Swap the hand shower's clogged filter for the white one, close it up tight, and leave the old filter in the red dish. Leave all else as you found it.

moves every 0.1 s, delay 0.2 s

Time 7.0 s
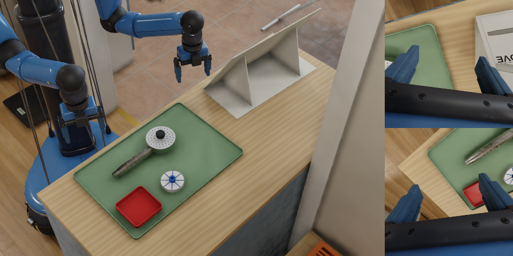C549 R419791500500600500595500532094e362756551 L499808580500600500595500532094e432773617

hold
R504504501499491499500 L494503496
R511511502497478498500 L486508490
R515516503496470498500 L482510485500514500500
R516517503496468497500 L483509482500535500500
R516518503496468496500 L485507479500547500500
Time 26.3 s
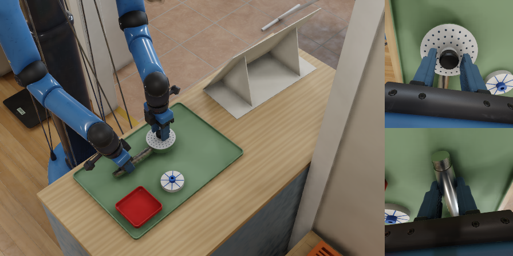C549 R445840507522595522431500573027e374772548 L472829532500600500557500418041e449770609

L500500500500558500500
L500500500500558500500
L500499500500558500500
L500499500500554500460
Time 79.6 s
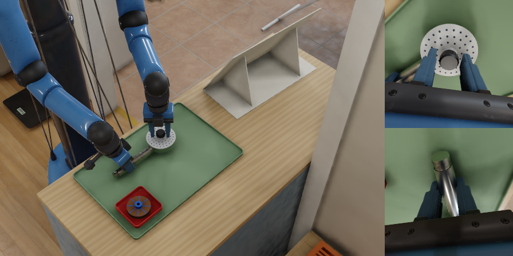C549 R445840508522595521431500573027e374772548 L472829533500600500600500508041e449770609

L500500500500442500500
L500499500500442500500
L500500500500442500500
L500500499500442500500
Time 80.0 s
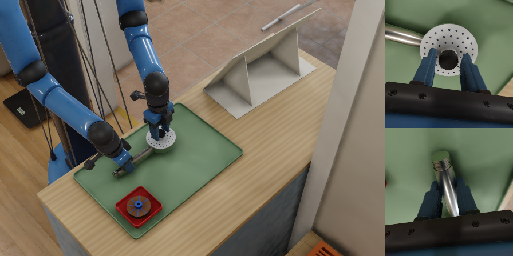C549 R445840508522595521431500573027e374772548 L472829533500600500556500583041e449770610

L500500499500442500500
L500499500500442500500
L500499500500442500500
L500500500500442500500
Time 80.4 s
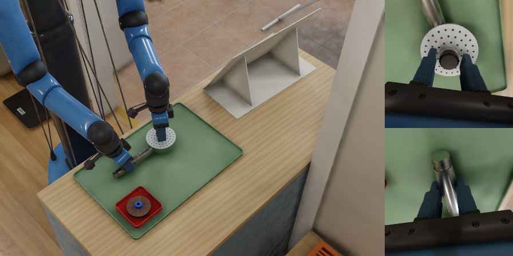C549 R445840508522595521431500573027e374772548 L472829532500600500471500596041e449770609

L499500500500442500500
L499500500500442500500
L500500500500446500460
L500500500500465500500
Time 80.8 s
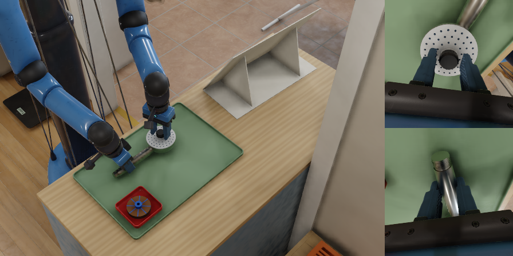C549 R445840508522595521431500573027e374772548 L472829532500600500407500537041e449770609

L500500500500489500500
L500500500500520500500
L500500500500546500500
L500500500500557500500
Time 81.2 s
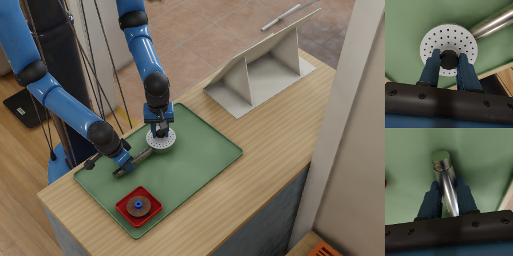C549 R445840508522595521431500573027e374772548 L472829532500600500400500501029e449770609

L500500500500559500500
L500500500500559500500
L500500500500558500500
L500500500500558500500
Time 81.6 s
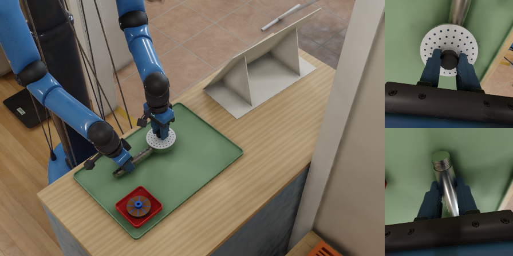C549 R445840508522595521431500573027e374772548 L472829532500600500436500577029e449770609

L500500500500558500500
L500500500500559500500
L500500500500559500500
L500500500500558500500
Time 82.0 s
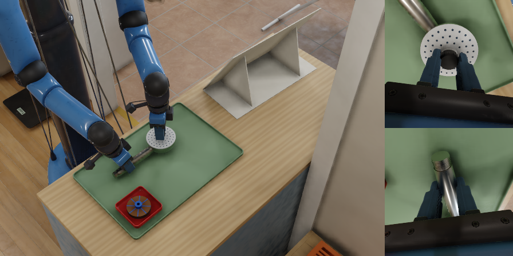C549 R445840508522595521431500573027e374772548 L472829532500600500520500598029e449770609

L500500500500558500500
L500500500500559500500
L500500501500559500500
L500500501500558500500
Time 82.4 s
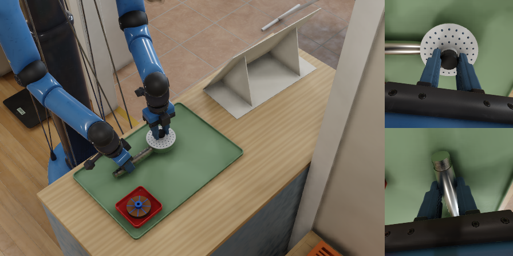C549 R445840508522595521431500573027e374772548 L472829532500600500589500546029e449770609

L500500500500558500500
L500500500500558500500
L500500500500559500500
L500500500500559500500
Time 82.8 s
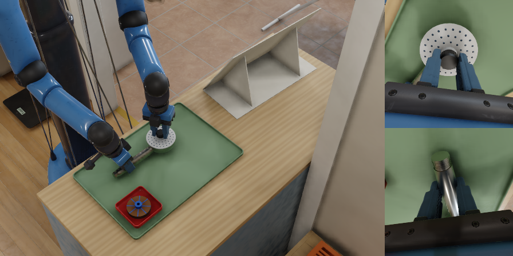C549 R445840508522595521431500573027e374772548 L472829532500600500591500459029e449770609

L500500500500558500500
L500500500500558500500
L500500500500559500500
L500500500500559500500
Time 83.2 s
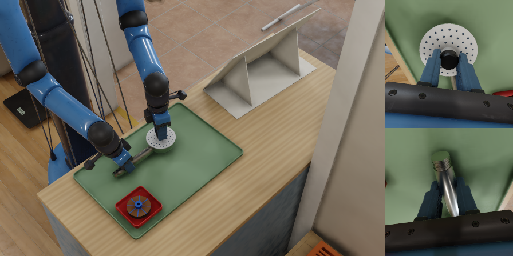C549 R445840508522595521431500573027e374772548 L472829532500600500525500403029e449770609

L500500500500558500500
L500500500500558500500
L500500500500555500511
L500500500500534500500
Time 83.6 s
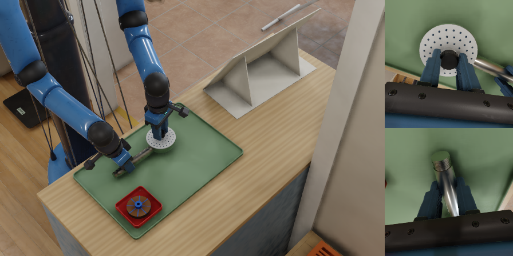C549 R445840508522595521431500573027e374772548 L472829532500600500439500420029e449770609

hold
hold
L500500500500500500500
hold
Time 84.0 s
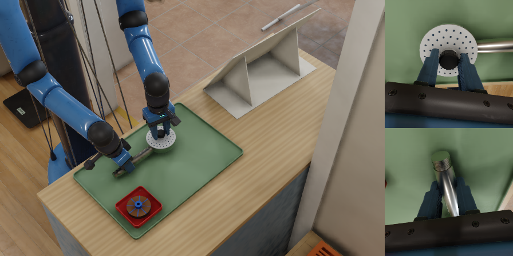C549 R445840508522595521431500573027e374772548 L472829532500600500413500451040e449770609

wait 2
L500499500500475500500
L500499500500450500500
L500500500500443500500
L499500500500443500500
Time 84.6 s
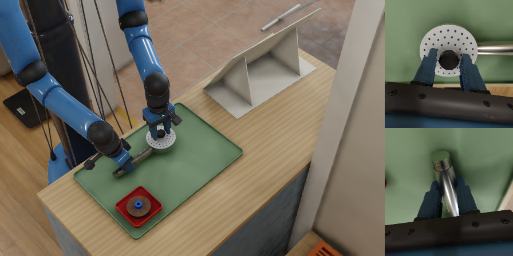C549 R445840508522595521431500573027e374772548 L472829532500600500421500438040e449770609

L499500501500442500500
L500500500500442500500
L500500500500442500500
L500499500501442500500
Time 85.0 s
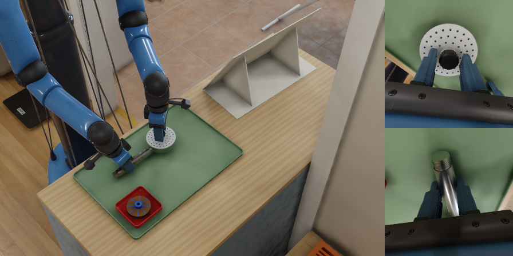C549 R445840508522595521431500573027e374772548 L472829533500600500498500400040e449770610

L500499500501442500500
L500500500500442500500
L500500500500442500500
L500500500500442500500
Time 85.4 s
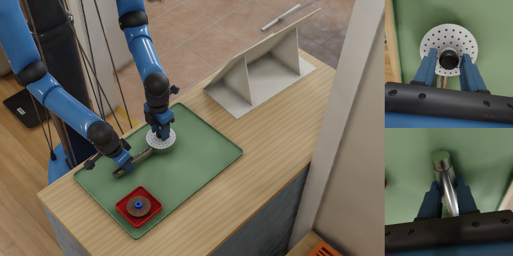C549 R445840508522595521431500573027e374772548 L472829533500600500576500435040e449770609

L500500500500442500500
L500500500500442500500
L500499500500442500500
L500499500500442500500
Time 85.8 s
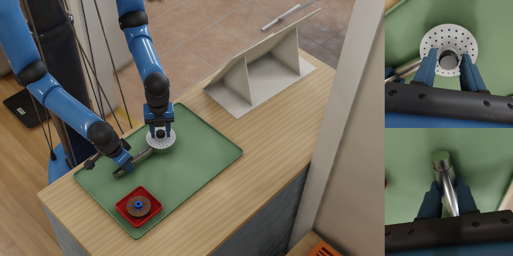C549 R445840508522595521431500573027e374772548 L472829533500600500598500519040e449770609

L499500500500442500500
L499500500500442500500
L500500500500442500500
L500500500500442500500
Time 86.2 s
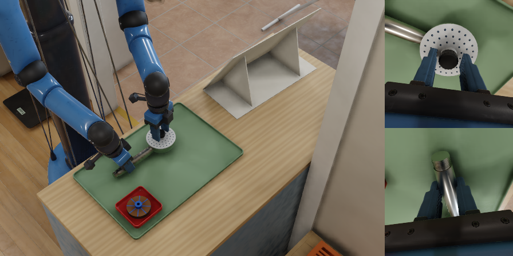C549 R445840508522595521431500573027e374772548 L472829533500600500547500588040e449770609

L500500500500442500500
L500500500500442500500
L500499500500442500500
L500499500500442500500
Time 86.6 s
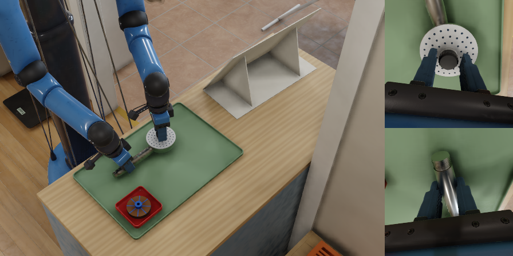C549 R445840508522595521431500573027e374772548 L472829533500600500461500592040e449770609

L500500500500442500500
L500500500500445500460
L500500500500464500500
L500500500500490500500
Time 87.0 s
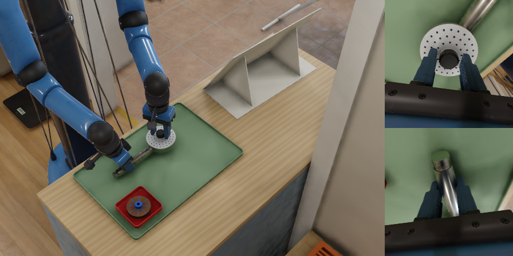C549 R445840508522595521431500573027e374772548 L472829533500600500404500527040e449770609

L499500500500521500500
L499500500500546500500
L500500500500557500500
L500500500500558500500
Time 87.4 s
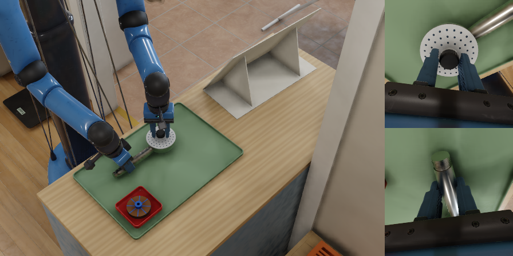C549 R445840508522595521431500573027e374772548 L472829533500600500401500510030e449770609

L500500500500558500500
L500500500500559500500
L499500500500559500500
L499500500500558500500
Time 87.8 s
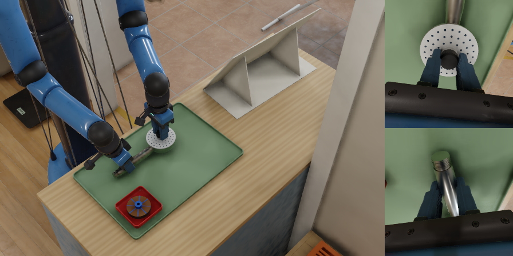C549 R445840508522595521431500572027e374772548 L472829533500600500445500583029e449770609

L499500500500558500500
L500500500500559500500
L500500500500559500500
L500500500500558500500
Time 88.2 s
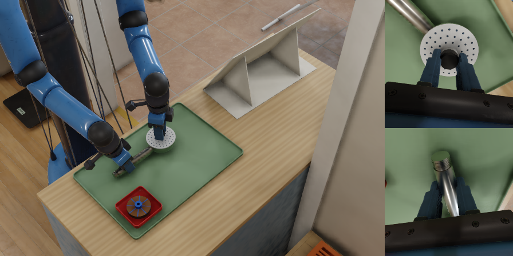C549 R445840508522595521431500572027e374772549 L472830532500600500530500595029e449770609

L500500500500558500500
L500500500500559500500
L500500501500559500500
L500500501500558500500
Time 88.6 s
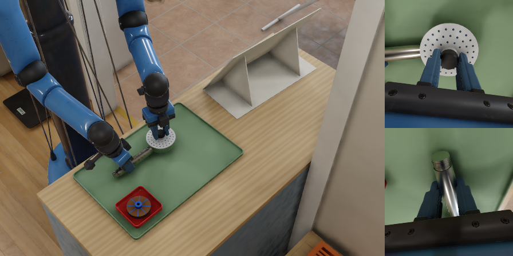C549 R445840508522595521431500572027e374772548 L472830532500600500593500536029e449770609

L500500501500558500500
L500500501500559500500
L500500501500559500500
L501500501501558500500
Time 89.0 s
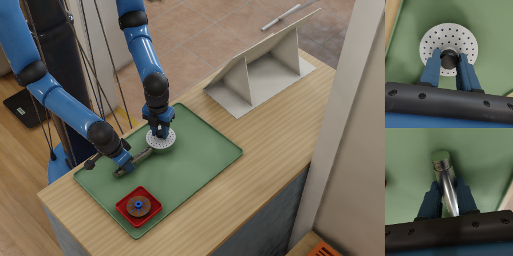C549 R445840508522595521431500572027e374772548 L472830532500600500586499449029e449770609

L501500500501558500500
L501500500500558500500
L500500501500558500500
L500500501500559500500
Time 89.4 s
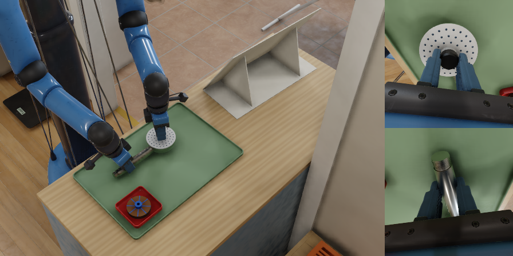C549 R445840508522595521431500573027e374772548 L472830532500600500513500401029e449770609

L500500500500559500500
L500500500501554500512
L500500500500533500500
L500500500500512500500
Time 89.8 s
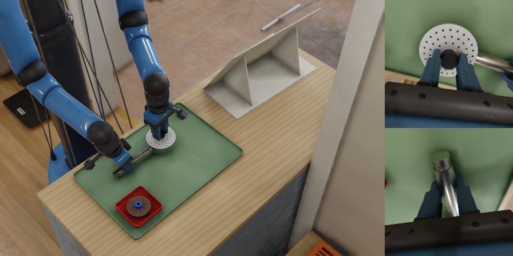C549 R445840508522595521431500573027e374772548 L472830533500600500430500428029e449770610

hold
hold
hold
hold
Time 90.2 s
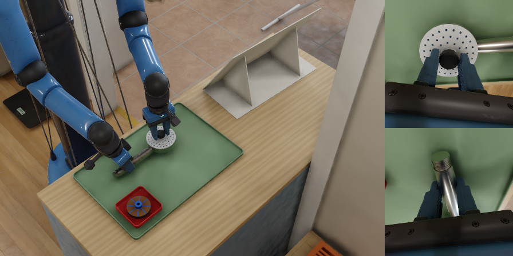C549 R445840507522595521431500573027e374772548 L472830533500600500412500452041e449770609

hold
L500499500500475500500
L500499500500450500500
L500500500500442500500
L500500500500442500500
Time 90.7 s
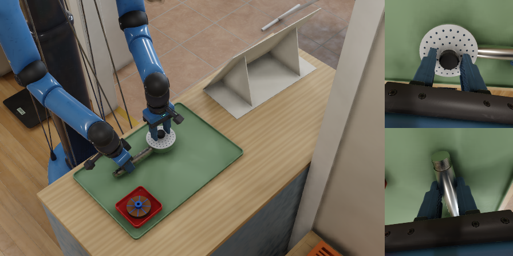C549 R445840508522595521431500573027e374772548 L472830532500600500428500431041e449770609

L500500500500441500500
L500499500500441500500
L500499500501442500500
L500500500501442500500
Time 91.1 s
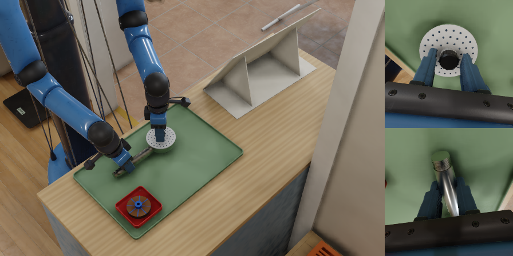C549 R445840508522595521431500573027e374772548 L472830532500600500509500400041e449770609

L499500500500442500500
L499500500500442500500
L500500500500441500500
L500499500500441500500
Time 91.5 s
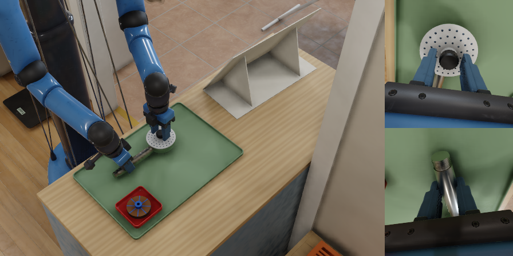C549 R445840508522595521431500573027e374772548 L472830533500600500583500445041e449770609

L500499500500442500500
L500500500500446500460
L500500500500465500500
L500500500500490500500
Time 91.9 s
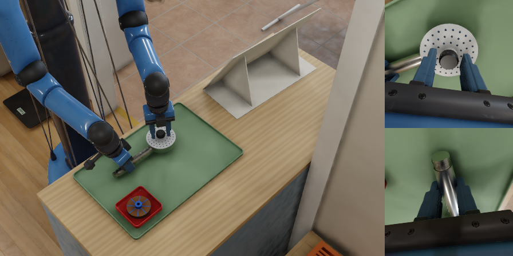C549 R445840508522595521431500573027e374772548 L472829532500600500595500531041e449770609

L500500500500520500500
L500500500500545500500
L500500500500556500500
L500500500500558500500
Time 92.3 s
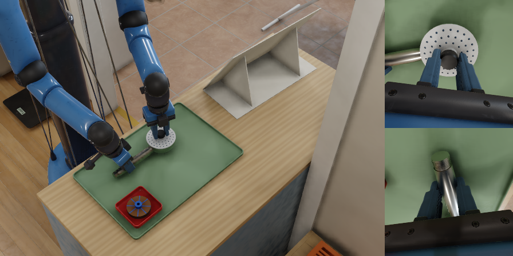C549 R445840508522595521431500573027e374772548 L472830532500600500596500528029e449770609

L500500500500558500500
L500500500500558500500
L500500500500558500500
L500500500500557500500
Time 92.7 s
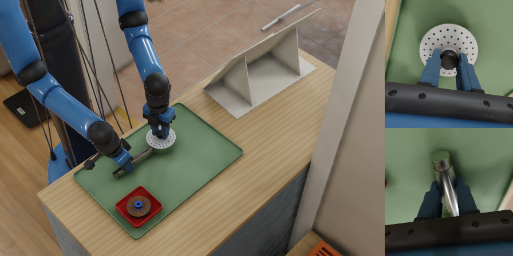C549 R445840508522595521431500573027e374772548 L472830532500600500582500443029e449770609

L500500500500550500500
L500500500500541500500
L499500500500538500500
L499500500500538500500
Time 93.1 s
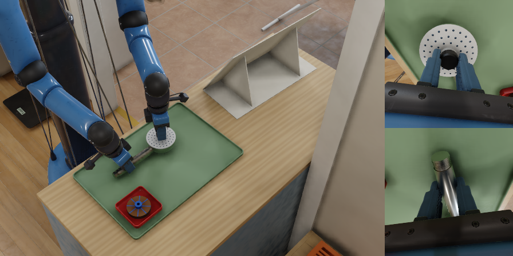C549 R445840508522595521431500573027e374772548 L472830532500600500516500401029e449770609

L499500501500539500500
L500500501500537500500
L500500501500524500500
hold
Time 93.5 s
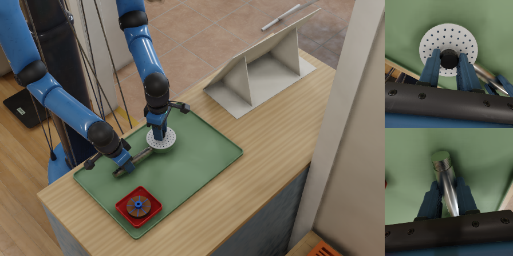C549 R445840508522595521432500573027e374772549 L472830532500600500461500408030e449770609

hold
hold
L500500501500515500500
L500500501500530500500
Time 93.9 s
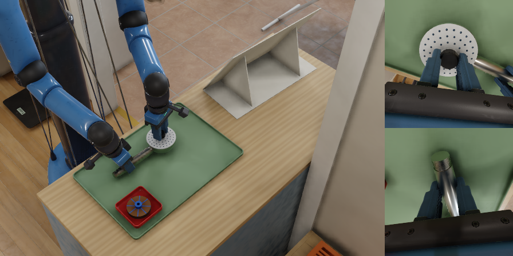C549 R445840508522595521432500573027e374772549 L472830532500600500449500414029e449770609

L500500500501535500500
L500500500501533500500
L500500500500521500500
hold
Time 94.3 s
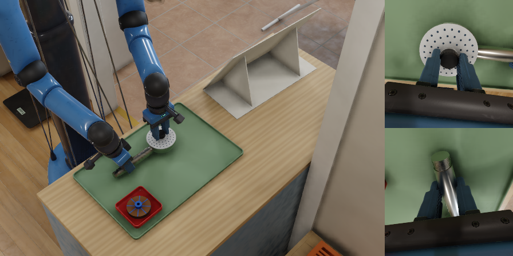C549 R445840508522595521432500573027e374772548 L472830532500600500419500441030e449770609

hold
R500500500500499500523 L500500500500501500521
hold
hold
hold
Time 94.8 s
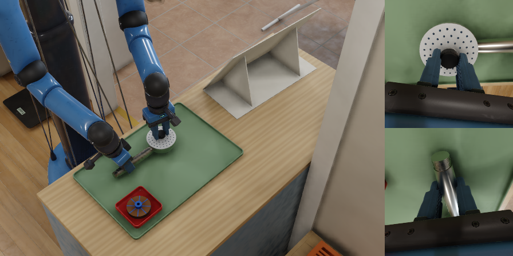C549 R445840508522595521432500573027e374772549 L472830533500600500413500451029e449770609

hold
R500499500
R500497500 L500498500500500500540
R500487500 L500490500500498500540
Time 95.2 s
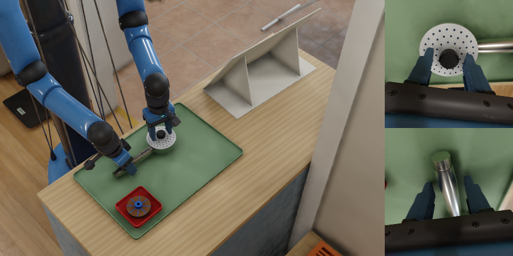C549 R445840507522595521431500573050e374772548 L472830532500600500413500452050e449770609

R500476500501500500540 L500483501500497500530
R499471499501500500540 L502481503500496500500
R497469497500500500540 L505483506500496500500
R494466496500500500537 L509486509500496500500
